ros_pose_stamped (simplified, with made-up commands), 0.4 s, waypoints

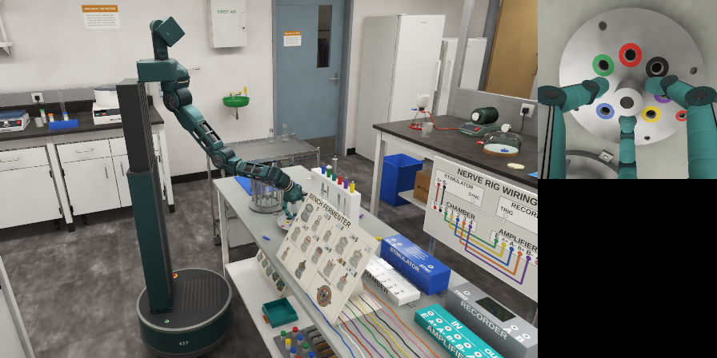R 583 -286 48, 17 -5 -98, -94 -30 -14, 47, tips 0 -32 152, 28 16 152, -27 16 153. Base. Camera 252 -1790 875, 12 92 -38, 99 -14 -2
pose: {position: {x: 0.5826, y: -0.2862, z: 0.0481}, orientation: {x: -0.803, y: 0.589, z: -0.082, w: 0.030}}
gripper: {position: 0.0473}
thumb: {thumb_x: 0.0000, thumb_y: -0.0324, thumb_z: 0.1523}
index: {index_x: 0.0276, index_y: 0.0159, index_z: 0.1521}
middle: {middle_x: -0.0274, middle_y: 0.0158, middle_z: 0.1525}
base: {forward: 0.0000, left: 0.0000, turn_left: 0.000}

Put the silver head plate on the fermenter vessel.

pose: {position: {x: 0.5829, y: -0.2864, z: 0.0482}, orientation: {x: -0.803, y: 0.589, z: -0.082, w: 0.030}}
gripper: {position: 0.0376}
thumb: {thumb_x: 0.0000, thumb_y: -0.0274, thumb_z: 0.1523}
index: {index_x: 0.0236, index_y: 0.0139, index_z: 0.1521}
middle: {middle_x: -0.0234, middle_y: 0.0128, middle_z: 0.1525}
base: {forward: 0.0001, left: 0.0000, turn_left: 0.000}
